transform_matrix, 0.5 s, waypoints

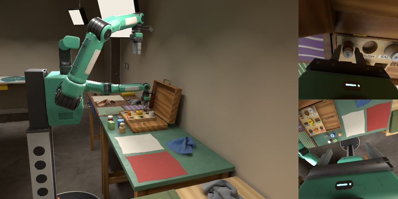R 499 -44 605, 0 0 -100, 0 -100 0, 110. L 720 472 69, -1 0 -100, 0 -100 0, 44. Base. Camera 151 -1482 648, 29 93 -24, 96 -29 3
right matrix: 1.000 0.000 -0.002 0.499 0.000 -1.000 -0.001 -0.044 -0.002 0.001 -1.000 0.605; gripper: 0.110
left matrix: 1.000 -0.004 -0.013 0.720 -0.004 -1.000 -0.002 0.472 -0.013 0.002 -1.000 0.069; gripper: 0.044
base: 0.000 0.000 0.000

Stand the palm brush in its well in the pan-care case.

left matrix: 1.000 -0.004 -0.012 0.696 -0.004 -1.000 0.005 0.440 -0.012 -0.005 -1.000 0.124; gripper: 0.048
